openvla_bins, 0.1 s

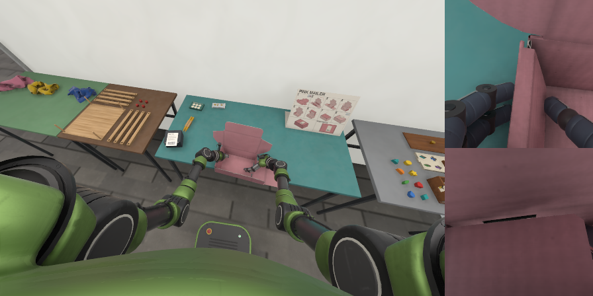R 181 99 1031, -77 15 62, -28 79 -54, 108, tips 0 -63 145, 12 63 146, -12 62 147. L -12 41 1057, 12 -8 99, 97 22 -10, 25, tips 0 31 146, 12 -11 147, -12 -10 147. Base. Camera 1748, 0 -53 -85

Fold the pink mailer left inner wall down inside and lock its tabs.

128 128 128 128 128 128 215 128 128 128 128 128 128 128 128 128 128 128 128 128 128 128 0 128 118 124 128 135 125 128 135 125 128 128 128
